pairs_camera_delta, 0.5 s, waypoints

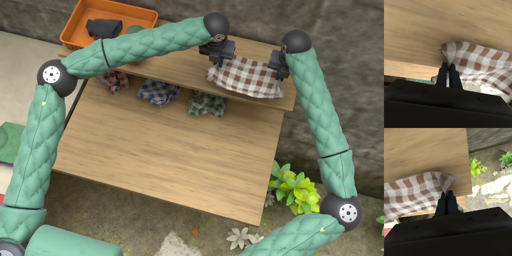R 299 -174 1504, -4 35 94, 96 27 -6, 4. L 90 -224 1528, 9 39 92, 96 22 -19, 7. Base. Camera 1705, 1 -46 -89

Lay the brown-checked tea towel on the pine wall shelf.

R: position x=+51 y=-67 z=+63 rotation rx=+1.4 ry=+0.7 rz=-0.4 grip=-4 | L: position x=+51 y=-67 z=+64 rotation rx=+1.7 ry=+0.4 rz=-0.2 grip=-3 | base forward=+0 left=+0 turn_left=+0.0
